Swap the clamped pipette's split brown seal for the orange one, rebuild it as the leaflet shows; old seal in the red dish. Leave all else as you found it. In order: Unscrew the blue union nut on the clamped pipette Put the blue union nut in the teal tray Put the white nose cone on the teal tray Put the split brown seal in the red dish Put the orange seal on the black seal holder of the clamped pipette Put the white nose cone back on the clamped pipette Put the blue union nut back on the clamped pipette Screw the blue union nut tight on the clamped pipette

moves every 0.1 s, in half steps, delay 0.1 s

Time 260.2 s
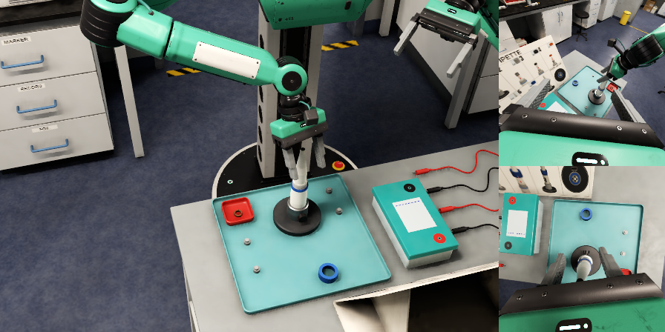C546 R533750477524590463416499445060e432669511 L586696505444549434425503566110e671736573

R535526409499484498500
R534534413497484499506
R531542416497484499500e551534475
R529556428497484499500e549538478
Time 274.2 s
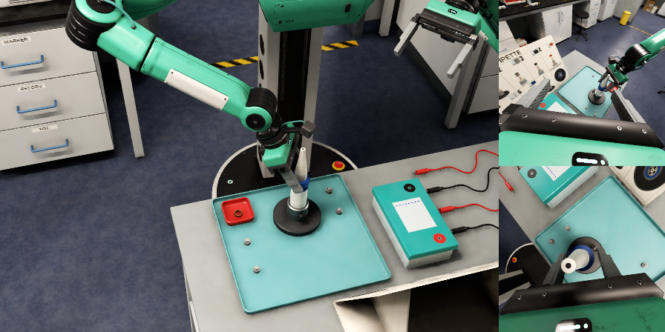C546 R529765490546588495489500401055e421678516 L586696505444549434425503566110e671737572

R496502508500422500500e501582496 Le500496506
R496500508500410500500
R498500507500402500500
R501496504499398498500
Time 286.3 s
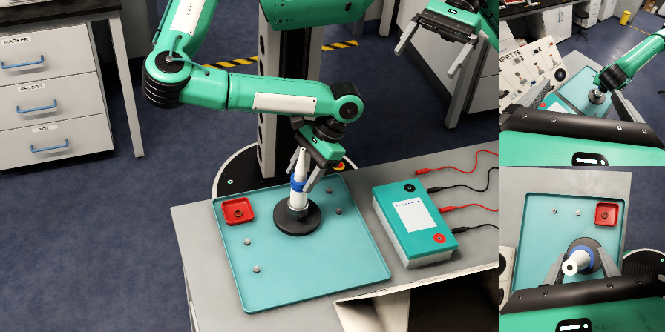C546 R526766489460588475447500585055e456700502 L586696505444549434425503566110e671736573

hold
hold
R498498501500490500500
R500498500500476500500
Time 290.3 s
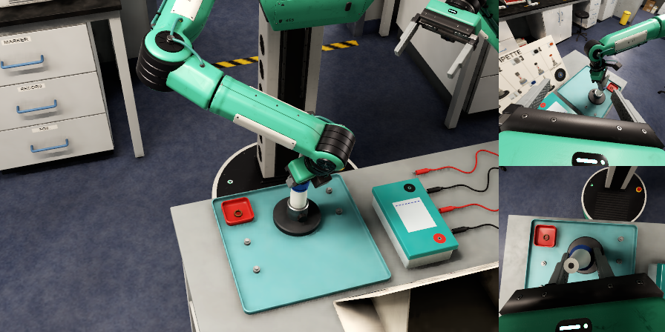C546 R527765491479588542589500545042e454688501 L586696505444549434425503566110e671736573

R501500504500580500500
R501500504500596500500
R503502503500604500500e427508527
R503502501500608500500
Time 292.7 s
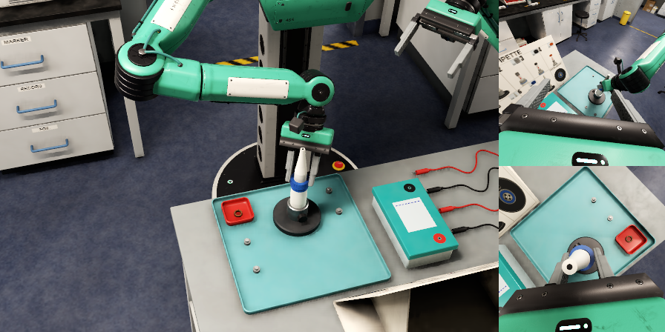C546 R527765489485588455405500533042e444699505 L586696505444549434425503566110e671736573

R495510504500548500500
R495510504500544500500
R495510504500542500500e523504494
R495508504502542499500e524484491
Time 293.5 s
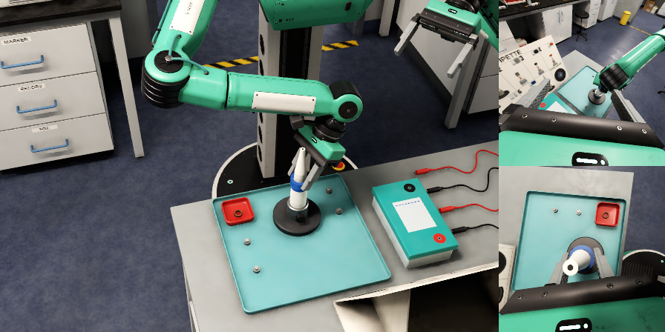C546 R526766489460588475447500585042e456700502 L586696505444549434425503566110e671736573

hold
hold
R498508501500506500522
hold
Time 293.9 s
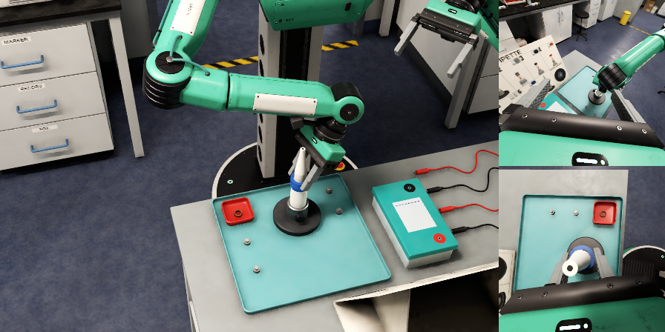C546 R526766489459588477451500587042e457700502 L586696505444549434425503566110e671736573

R499502503
hold
R501492504499498498500
R507480506499492498500e509470495
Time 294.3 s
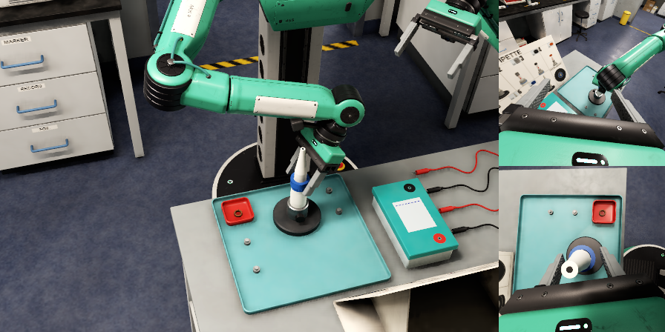C546 R526767489458588478452500588064e457701502 L586696505444549434425503566110e671736573

R514462508499482498500e512446491
R520442514499466498500e504446494
R518430519502452499506e491454499
R505432519502444499500e474452503
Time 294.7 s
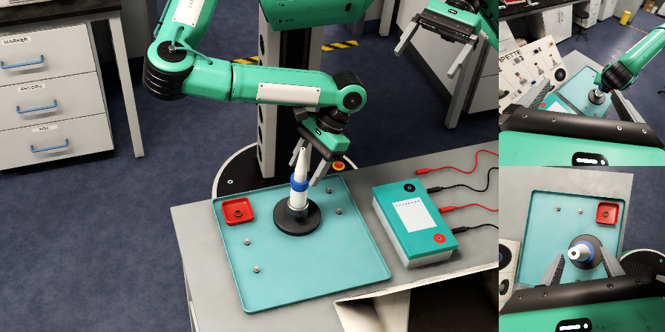C546 R529759491463589472440501580064e458692501 L586696505444549434425503566110e671736573

R492442520501440497505e459454511
R485450518502440499500
R483452517500440500505
R482454520500440500500
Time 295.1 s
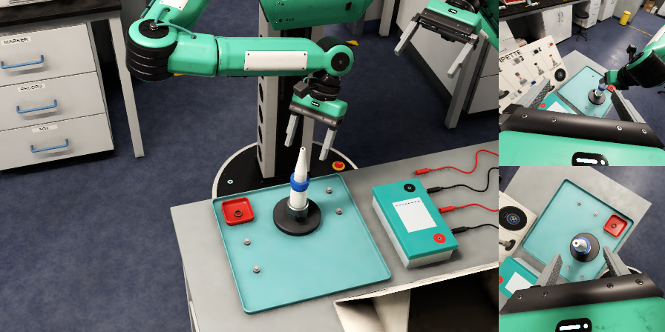C546 R529746495480589459411500545074e449682503 L586696505444549434425503566110e671736573

R482454520502440499505
R482454520502440499500e424470536
R482456520502440499506
R483454519500440500500
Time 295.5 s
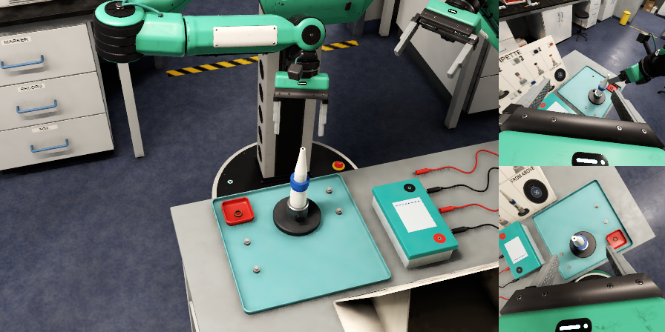C546 R525734499503589455400500494090e429674512 L586696505444549434425503566110e671736573

R485460516500448500500
R488472513501462502500
R495482508501478502500
hold
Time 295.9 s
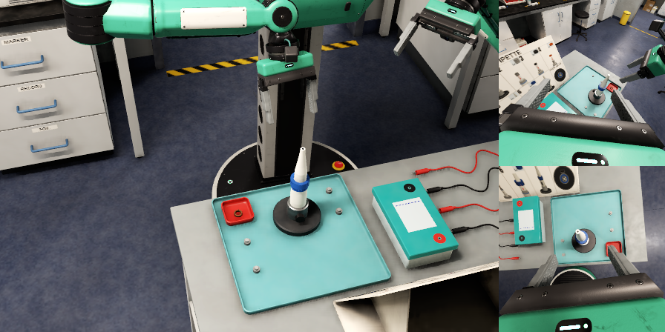C546 R522727502517589459408499460090e419673519 L585696505444549434425503566110e671736573

R499498503502498499500
hold
hold
R501498502
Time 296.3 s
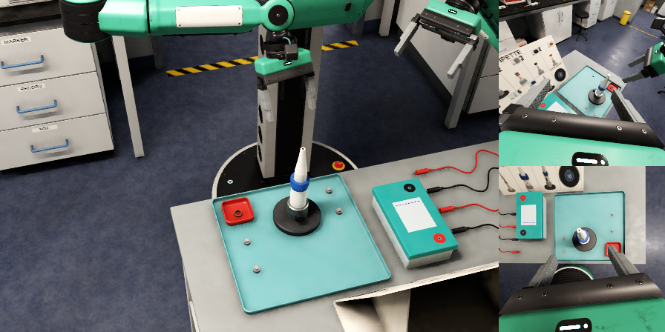C546 R521727502518590460409500458090e418673519 L586696505444549434425503566110e671736573

hold
hold
hold
hold
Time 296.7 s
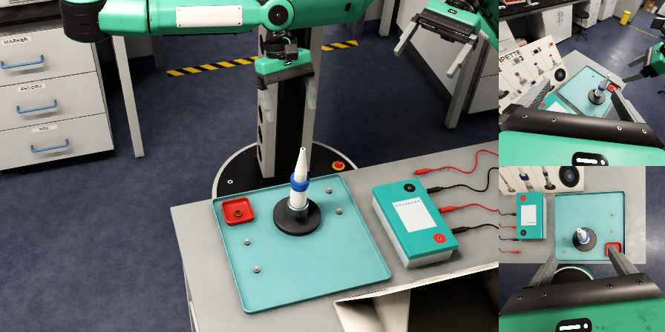C546 R521726502518590460409500458090e418673519 L586696505444549434425503566110e671736573

hold
hold
hold
hold
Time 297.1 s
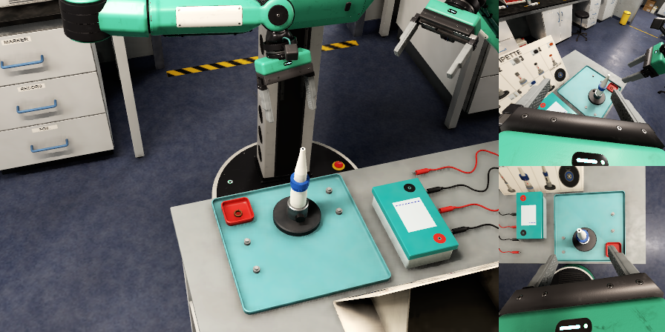C546 R521726502518590460409500458090e418673519 L586696505444549434425503566110e671736573

done
